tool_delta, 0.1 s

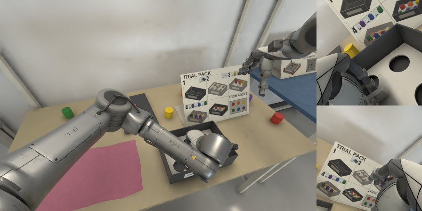R 314 287 417, 0 100 0, -2 0 100, 104, tips 9 -10 133, 25 112 135, 7 113 135, -11 113 131. L 165 611 351, -1 100 3, 26 3 -97, 8, tips 16 -36 134, 26 -60 136, 7 -60 135, -11 -47 60. Base. Head -1 44. Camera 666, 0 69 72, 100 0 0

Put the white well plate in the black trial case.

R500500500500500500500t500500500i500500500r500500500 L500501494500500500501t500500500i500499499m500500500r500501500 B500500500
